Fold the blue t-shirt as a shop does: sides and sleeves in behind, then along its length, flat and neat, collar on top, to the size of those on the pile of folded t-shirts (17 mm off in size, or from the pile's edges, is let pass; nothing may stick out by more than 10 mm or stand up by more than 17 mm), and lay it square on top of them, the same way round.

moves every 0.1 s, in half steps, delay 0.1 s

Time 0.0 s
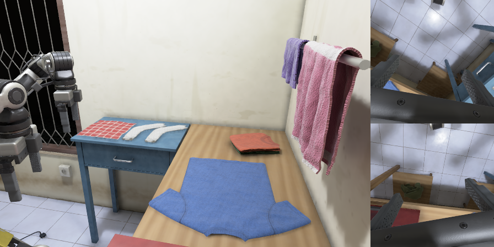C522 R403593377500600500485500599110e375551312 L398586456500600500484500599110e353544510

hold
R500496500 L500496500
R500482500e500482500 L500482500e500482500
R500466500e500464500 L500466500e500464500
R500454500e500456500 L500454500e500456500
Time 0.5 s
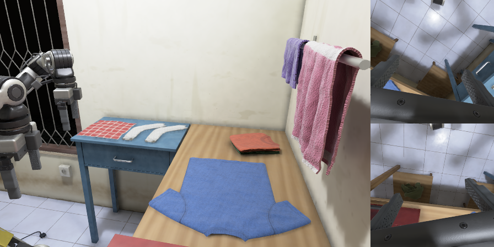C522 R403590377500600500485500599110e375549312 L398583456500600500484500599110e353542510

R500448500e499456501 L500448500e500456497
R500454500e499458501 L500454500e500458497
R500460500e500460500 L500460500e500460500
R500460500e500460500 L500460500e500460500
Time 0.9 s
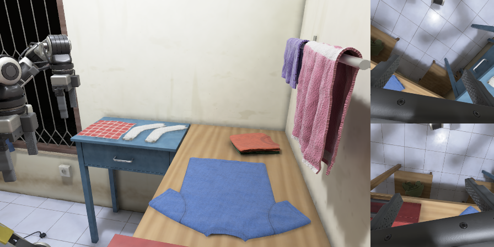C522 R403580377500600500485500599110e375539312 L398573456500600500484500599110e352533510

R500460500e500462500 L500462500e500460500
R500464500e500462500 L500464500e500462500
R500474500e501466499 L500474500e501466504
Re501480499 Le501480504
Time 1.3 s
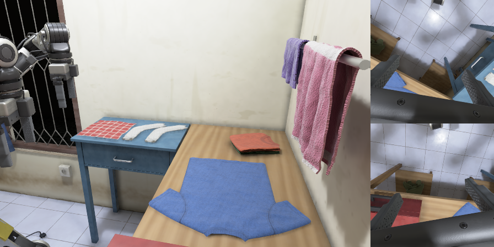C522 R403571377500600500485500599110e375531312 L398564456500600500484500599110e352524510

hold
L500500500
hold
hold
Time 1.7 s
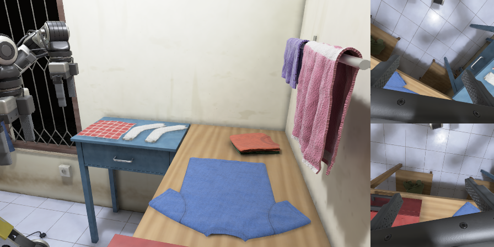C522 R403571377500600500485500599110e375528312 L398564456500600500484500599110e353521510

hold
B503500506
B508500517
B514500529
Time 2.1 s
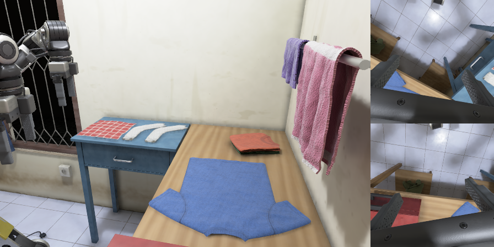C522 R404571378500600500483500599110e376528313 L398564457500600500483500599110e352521511

R503500503 B520501539
L500500503 B525501549
B529501558
B532502565
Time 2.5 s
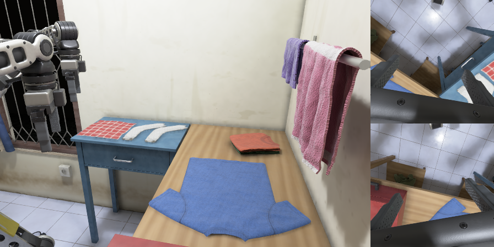C522 R417571394500600500470500596110e395528323 L400564471500600500470500595110e348521517

B535503570
R500500503 B537503574
B538502576
B538502576
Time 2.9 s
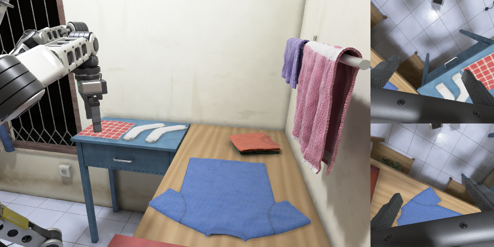C522 R433571422500600500450500587110e426528348 L400564494500600500450500587110e339521527

B537503574
L499500501 B535503571
B532502566
B529502559
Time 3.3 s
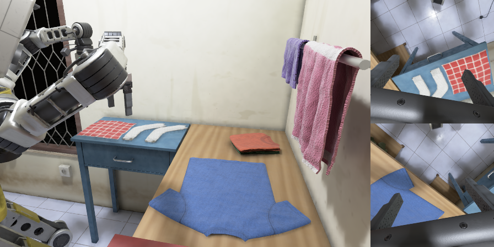C522 R443571455500600500432500573110e453528381 L394564517500600500432500573110e328521536

B525501550
B520501540
R500500497 B515500530
L500498497 B509500519
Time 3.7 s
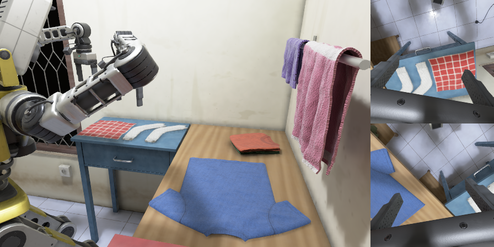C522 R445571476500600500422500563110e467528407 L388564531500600500422500562110e318521540

L503500497
R500498497 B502500496
B504500487
B507500478
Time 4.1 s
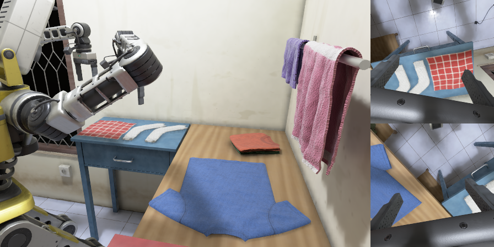C522 R446571478500600500421500562110e469528412 L388564532500600500421500561110e317521541

L501500501 B510500470
R501500499 B514499462
B516499454
R501502499 L503500500 B518499447
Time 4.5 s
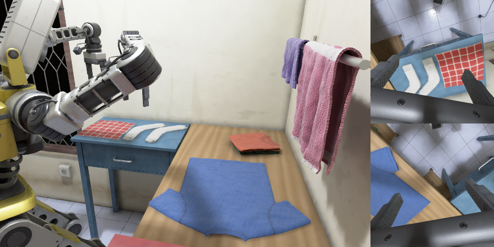C522 R453571472500600500428500569110e470528405 L401564532500600500428500569110e329521547

L501500499 B521499440
B523499435
R503500500 B524499430
B525498426
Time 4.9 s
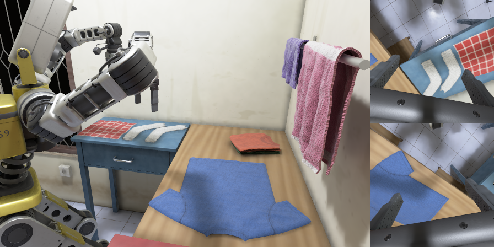C522 R464571460500600500442500582110e468528391 L425564528500600500442500582110e356521556

B526498423
L501500499 B527498421
B527498420
B527498420
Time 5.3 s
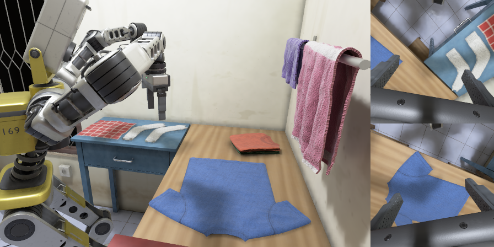C522 R475571441500600500464500593110e462528373 L453564517500600500463500593110e392521560

B527498421
B526498423
B525498425
B524498429
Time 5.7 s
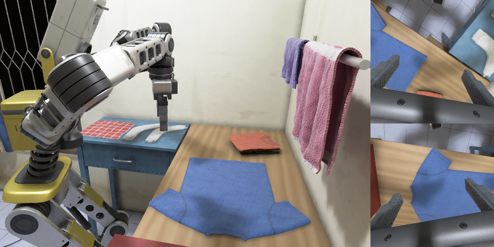C522 R480571420500600500487500599110e452528357 L477564499500600500487500599110e429521556

B523499434
B521499440
B518499446
B515499453
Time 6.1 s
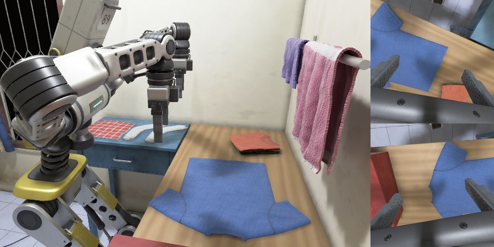C522 R481571402500600500507500600110e440528346 L494564480500600500507500600110e459521545

L499500501 B513500461
R500500503 B511500469
B508500477
B505500486
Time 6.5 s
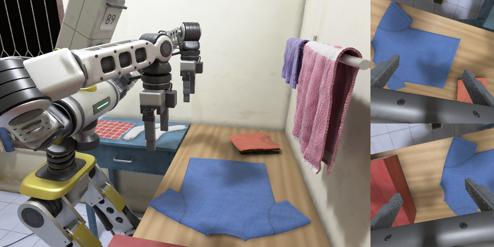C522 R480571393500600500518500598110e432528341 L501564468500600500518500598110e476521536

L499498501
hold
hold
L500500500
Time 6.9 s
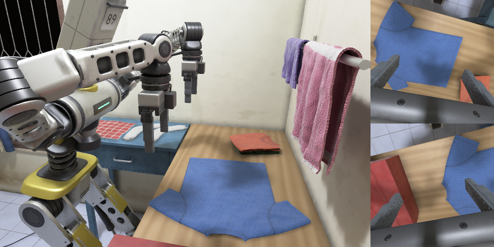C522 R480571391500600500520500598110e431528340 L502564467500600500520500598110e479521534

hold
hold
R499510513500500500494 L503512511499500496494
R499522527500500500484 L506524523497500492484
R498530540499500499500 L508532532497500489500
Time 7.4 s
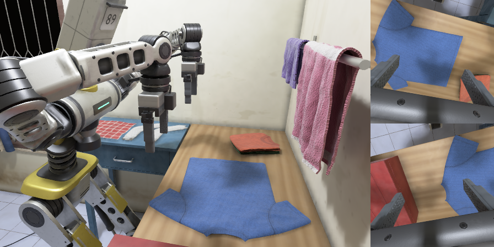C522 R480572393500600500520500598093e431528340 L503566468502600499520500598097e479522535

R497534544500500497489 L509536537498500487489
R497538547500500497500 L511542541498500484500
R498540551500500497489 L511544544497500483489
R498542554e532490528 L511546546497500483500
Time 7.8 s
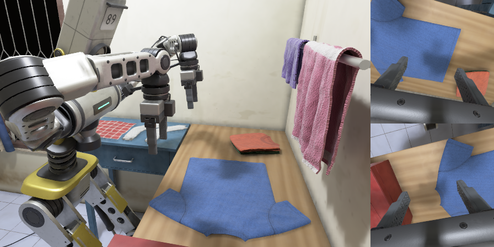C522 R479580403502600499520500598072e436528344 L505574477513599497520500598072e476527545

R497544555500498497489e533488532 L514546546497500483489
R497544555e536492535 L512546545497500483500
R497542552500500497490 L512544545497500483490
R498538548 L511542544498498484500
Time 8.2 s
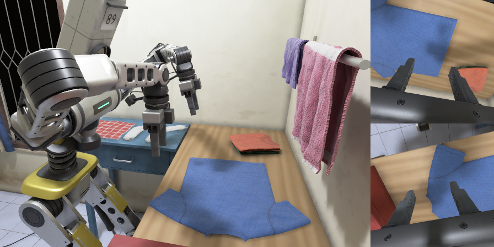C522 R479590415503600499519500598051e444526351 L507584487526596495520500598051e472535557

R498536545501500499494 L509538539498498487494e472532537
R498530540 L508532532497500489500
R498524531500500497500 L506524525498500490500
R499514516 L503514514500500494500
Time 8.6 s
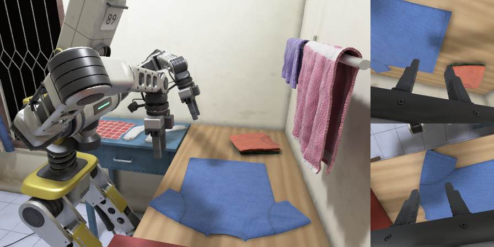C522 R478597425504600499520500598045e452526358 L509592495535593493519500598045e466543566

hold
R500500500
L500500500
L500502500
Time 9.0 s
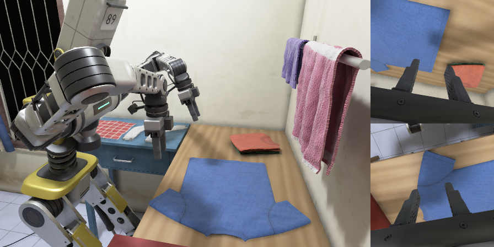C522 R478599426505600499520500598045e453526360 L510593496537593493519500598045e464545567

R500512500500498497500 L497514500
R497526500499498496500 L497530500
R497536500498500493500 L497540500
R497542500500500492500e507502510 L494546500499498501500
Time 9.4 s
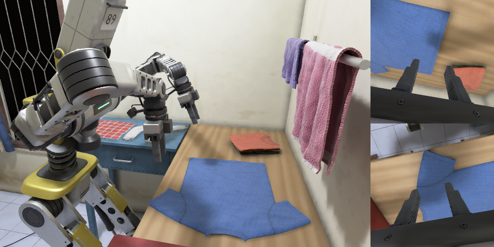C522 R478602426508600498519500598045e454526361 L509598496537593493519500598045e464546568

R497548503498498490500 L492552500
R497550503497498489500 L493558499501498501500
R496552501498498490500 L493562499
R494554500500498489500 L493562499e511512494
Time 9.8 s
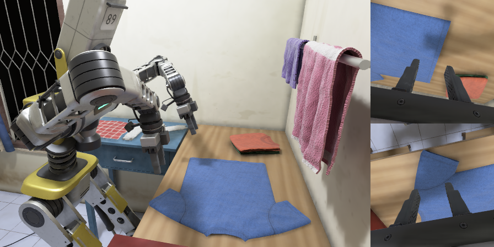C522 R477613426515599497518500598045e457527364 L508610496536593494518500598045e466550568

R496556501498498487500 L492562500499500501500e510512493
R496556501498498487500 L492562500500498503500e514518494
R496554501498498490500 L493560499e515528495
R496550501498500490500 L493558499e514528494
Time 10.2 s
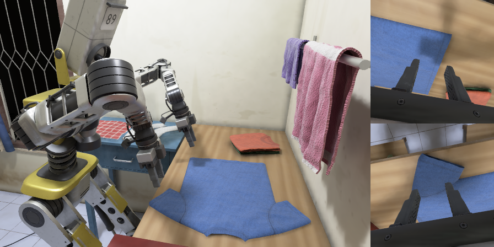C522 R476626427524597496516500599045e462531368 L506624496535594495517500599045e469553567

R496546501498500490500 L493552499499500501500e510524496
R497542500498498490500 L494548500
R497536500500498492500 L494542500500498500500
R497530503500498494500 L496534499e507526498
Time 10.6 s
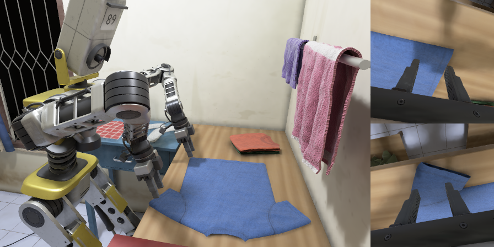C522 R475636427531595495516500599045e468538374 L505635496534594494517500599045e471559565

R499518501499500496500 L499518499
L499506501
hold
hold
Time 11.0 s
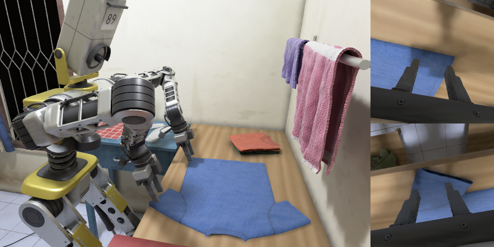C522 R475639427534594495515500599045e470541376 L504639496534594495516500599045e472562565

R501504499 L501504501
R501510499 L501510501
R503514500 L501516501
R503516500 L500516500500500503500
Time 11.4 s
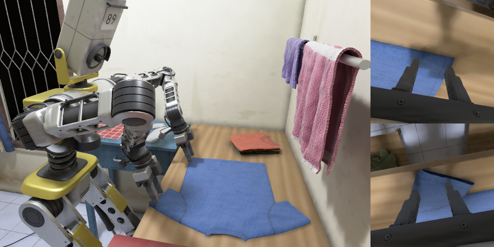C522 R475640427534594495516500599045e470542376 L504640496534594495516500599045e472563565

R501518501 L500516500
R500518500 L501516501
R503514500 L501516501
R501510501 L501512501
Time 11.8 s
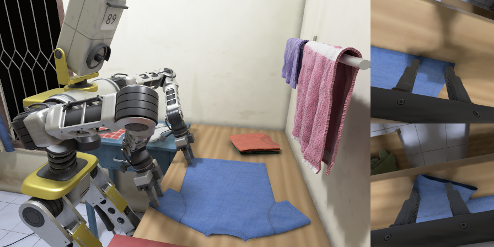C522 R476644427534594495516500599045e472545377 L504644496533594495516500599045e473564564

R500506500
L500504500
hold
hold
R500506500499500501494 L500504497500500500494
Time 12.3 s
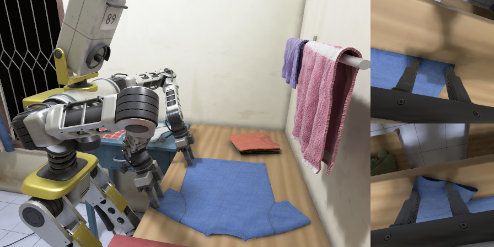C522 R476645427534594495515500599044e472546377 L504645496533594495516500599045e474565564

R499508501499502501490 L501506496499500499490
L500506494
R499508499499500501493 L499506496500500500493
L498506493
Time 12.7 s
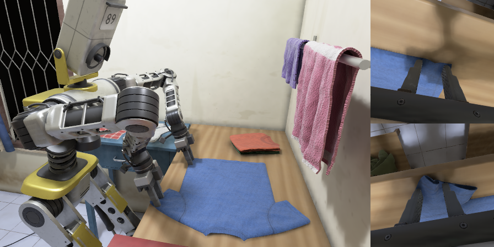C522 R476645427534594495516499599028e472547377 L505645495534594494516500599028e474565564

R500508497499500501494 L498506493500500503494
L498506493
R500508497499500501494 L499506496500500500494
L499506496
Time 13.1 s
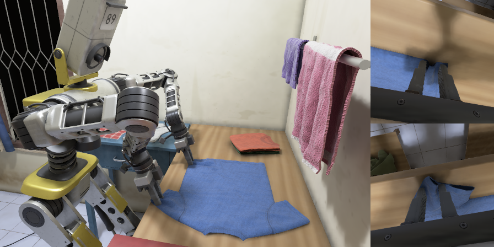C522 R476645428534594495516499599016e472547377 L504645494534594495516500599017e475565562

R499508496499500501494 L497506494499500501495
L498506493
R499508496497502503496 L498506493501500501496
L498506493
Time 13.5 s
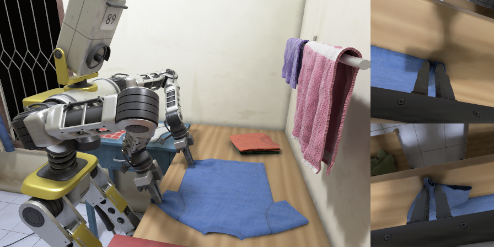C522 R476645428534594495516499599005e472547377 L504645493534594494516500599007e476565562

R500508497499500501495
L499506496
L498506493
L499506496499500501500
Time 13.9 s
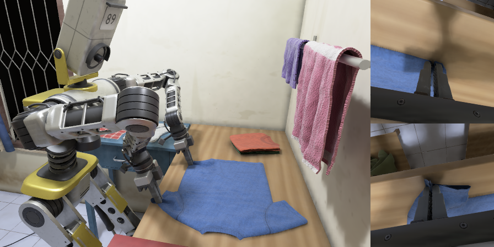C522 R476645428534594495516500599003e472547377 L504645492534594495516499599007e477565560

hold
hold
R501490496499500504500e494482500 L500498500502500507500
R504472496499500507500e487464493 L501490499502500513500
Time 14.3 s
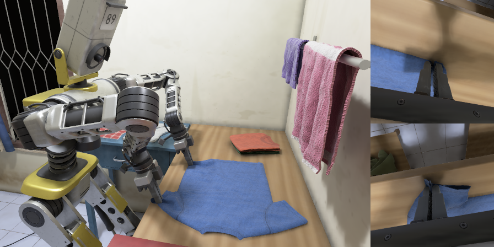C522 R476644427533594495516500599003e472547377 L504645491534594495516500599007e478565560

R510460498500500506500 L506482500500498511495
R513458498500500506500 L506478500500500511500
R517460497500502506500 L508480500503500511500
R521460495501500504500 L510482498503500511500
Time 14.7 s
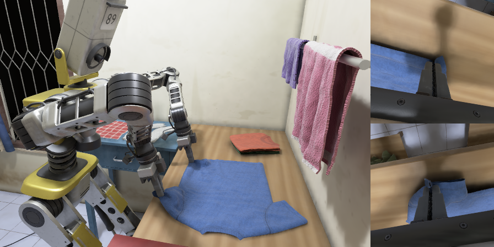C522 R478636427529596495516501599003e469539375 L505641491525597496516500599003e478562560

R525462497501500504500 L513482498503500511500
R530466495500500506500 L514484497500500511500
R532468495500500506500 L516486498500500511500
R537470494500500506500 L517486497503500511500
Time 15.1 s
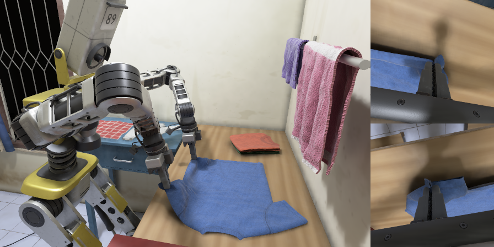C522 R484628426525597495516501599003e464533370 L508637491516599497516501599003e479560558

R539472494500500506500 L518486498503500511500
R542474494501500504500 L520488497502498510500
R545478493501500504500 L520490497502498510500e514488480
R547482492500500506500e500502497 L523490497503500511500
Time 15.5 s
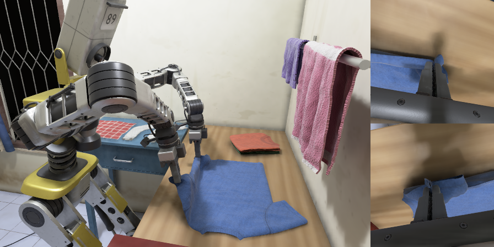C522 R493621425521598496516500599003e462532367 L512634490508600499515500599003e482558555

R548486491500500506500e503504500 L525492497502500510500
R549488492501500504500e506510500 L523494497500500511500
R551492491501500504500e510516504 L523496497502500513500
R552496492500500506500e511514508 L524498495503500511500
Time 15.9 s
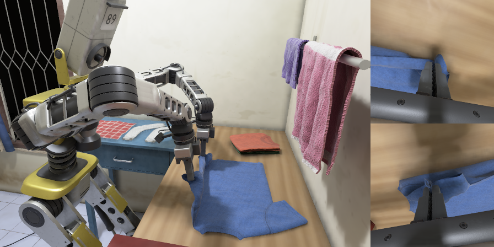C522 R504618423517599497516500599003e463534367 L517632490499600500515500599003e485556551

R552500492500500506500e514520511 L525500497502500510500
R547502492e514520511 L523500497502500510500
R530500495501500501500 L513500498
hold
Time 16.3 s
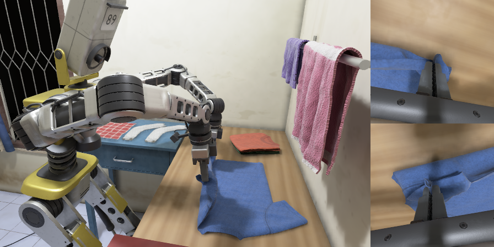C522 R514618421513599497516500599003e466538369 L522632489491600501515500599003e488557546

hold
L500500500
hold
hold
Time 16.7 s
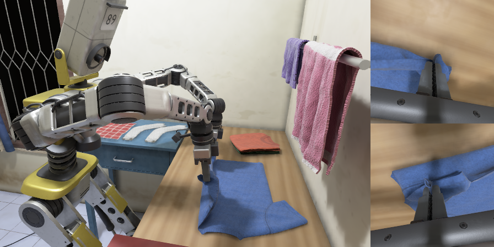C522 R515618421513599498516500599003e466538369 L522632489491600501515500599003e489557545

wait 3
R521500498500502503500 L511498500500500506500
R542500496500502506500 L521496498502500510500
R549508495500500506500 L525502497502502510500
R548514493501500504500 L523506497502502510500
